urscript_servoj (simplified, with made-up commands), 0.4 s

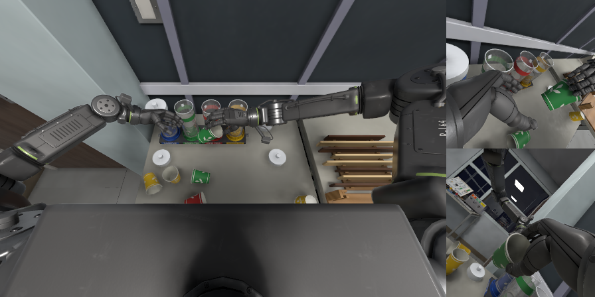R joints 91 39 -126 108 37 34 31, 403 26 221, -2 72 -70, -7 69 72, 54, tips 13 8 104, 18 75 106, 3 74 106, -10 72 102, -23 72 92. L joints 34 67 -50 106 118 -50 28, 429 172 205, -46 -80 -39, -86 29 41, 63, tips 12 -1 105, 18 -77 105, 3 -77 105, -10 -78 102, -23 -79 90. Torso joints 810. Base. Head 0 63. Camera 117 1 647, 45 0 -89, 0 -100 0
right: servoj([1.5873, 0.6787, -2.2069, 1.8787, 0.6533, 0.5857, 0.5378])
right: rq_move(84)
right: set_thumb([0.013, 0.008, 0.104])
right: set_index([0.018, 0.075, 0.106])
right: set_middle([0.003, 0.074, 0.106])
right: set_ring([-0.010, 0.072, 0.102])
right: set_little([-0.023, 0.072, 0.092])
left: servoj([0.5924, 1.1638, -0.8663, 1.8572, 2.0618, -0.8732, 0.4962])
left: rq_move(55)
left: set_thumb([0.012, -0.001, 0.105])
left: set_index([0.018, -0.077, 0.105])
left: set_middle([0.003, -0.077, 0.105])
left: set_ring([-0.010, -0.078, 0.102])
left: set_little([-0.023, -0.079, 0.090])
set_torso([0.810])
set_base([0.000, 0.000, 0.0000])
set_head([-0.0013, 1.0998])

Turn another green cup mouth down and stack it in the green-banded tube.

right: servoj([1.3119, 0.6516, -2.0334, 1.6800, 0.6940, 0.8816, 0.3608])
right: rq_move(131)
right: set_thumb([0.013, 0.013, 0.104])
right: set_index([0.018, 0.072, 0.106])
right: set_middle([0.003, 0.071, 0.105])
left: servoj([0.4920, 1.1506, -0.8516, 1.8288, 2.2201, -0.7815, 0.6059])
left: rq_move(54)
left: set_thumb([0.013, -0.001, 0.105])
left: set_middle([0.003, -0.078, 0.105])
left: set_ring([-0.010, -0.077, 0.102])
left: set_little([-0.023, -0.078, 0.091])
set_base([0.000, 0.000, 0.0001])
set_head([-0.0010, 1.0975])
